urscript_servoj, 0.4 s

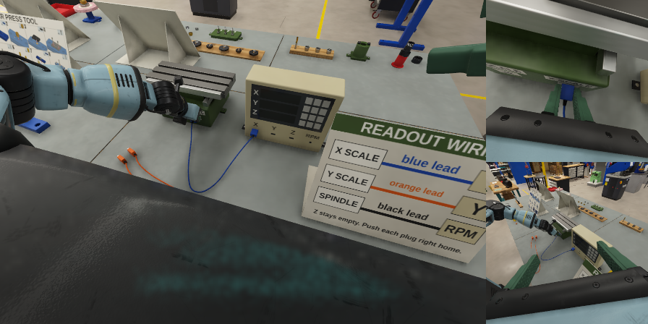R joints 80 48 -26 134 -91 78 17, 352 -125 493, 52 74 -44, 85 -50 16, 110. L joints 96 51 -121 85 -122 34 -122, 586 377 54, 57 1 -82, 0 -100 -2, 23. Torso joints 520. Base. Head 17 54. Camera 75 22 575, 57 18 -80, 30 -95 0
servoj([1.3951, 0.8346, -0.4460, 2.3364, -1.5930, 1.3608, 0.2975]) # right
rq_move(0) # right
servoj([1.6723, 0.8857, -2.1071, 1.4766, -2.1330, 0.5971, -2.1321]) # left
rq_move(202) # left
set_torso([0.520])
set_base([0.000, 0.000, 0.0000])
set_head([0.3054, 0.9342])

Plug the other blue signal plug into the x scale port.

servoj([1.3933, 0.8361, -0.4447, 2.3380, -1.5920, 1.3601, 0.2977]) # right
servoj([1.6711, 0.8974, -2.1023, 1.4958, -2.1646, 0.6020, -2.1099]) # left
rq_move(255) # left
set_base([0.000, 0.000, -0.0007])
